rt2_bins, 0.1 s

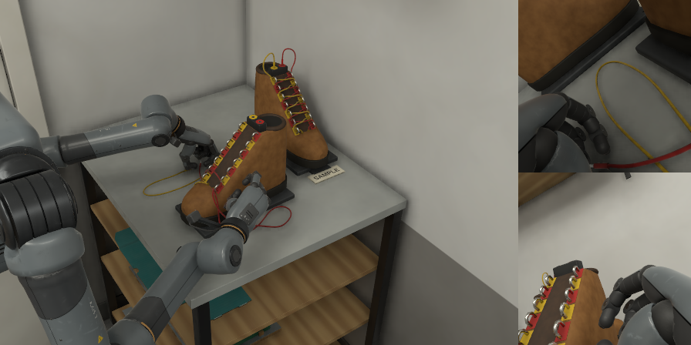R 567 -49 112, 45 84 -31, 80 -23 55, 3, tips 18 33 107, 25 60 109, 6 44 75, -13 40 67. L 620 215 2, 0 0 -100, -100 8 0, 6, tips 17 -31 108, 25 -62 108, 6 -44 75, -13 -40 66. Base. Camera -100 -944 951, 51 64 -58, 78 -62 0

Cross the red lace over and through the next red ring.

0 128 128 128 128 128 128 247 128 128 128 128 128 128 128 128 128 128 128 128 128 128 128 127 129 129 255 128 126 128 128 130 128 128 128 128 128 128 128 128 128 128
